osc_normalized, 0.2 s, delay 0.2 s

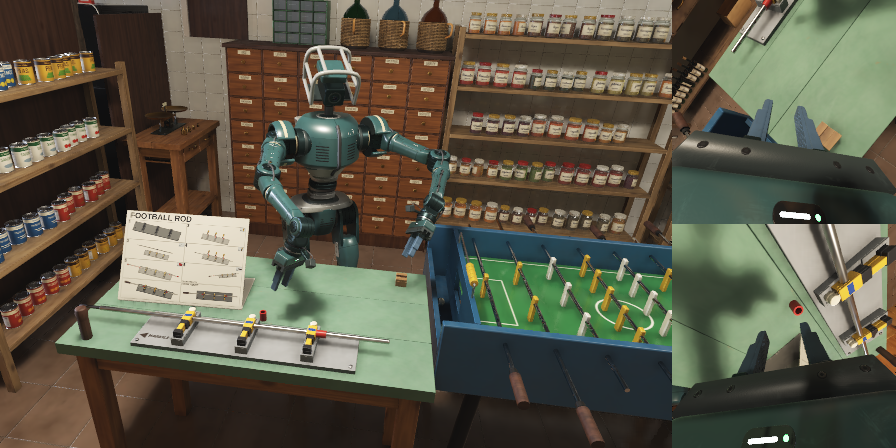R 614 -395 119, -7 -32 -94, 55 -80 23, 44. L 635 62 157, 37 -65 -67, -87 2 -50, 32. Base. Camera 1786 -748 927, -82 38 -44, 40 92 4

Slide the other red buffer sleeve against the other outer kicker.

[-0.007, -0.051, -0.078, -0.171, 0.147, 0.325, 0.19, 0.000, 0.000, 0.000, 0.000, 0.000, 0.000, 0.42, 0.000, 0.000, 0.000]
